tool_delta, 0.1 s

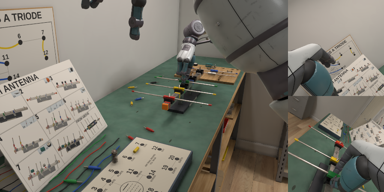R 189 371 1155, -5 99 -9, -52 -11 -85, 0, tips 22 44 153, 24 73 155, 9 56 79. L -71 45 607, -34 91 25, 72 42 -54, 119, tips 21 14 152, 30 -130 154, 6 -130 154. Base. Camera 498, 0 37 93, 100 0 0

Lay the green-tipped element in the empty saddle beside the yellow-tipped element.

R500500506t503511497i502488495m500500500 L500500500t500500500 B500500500
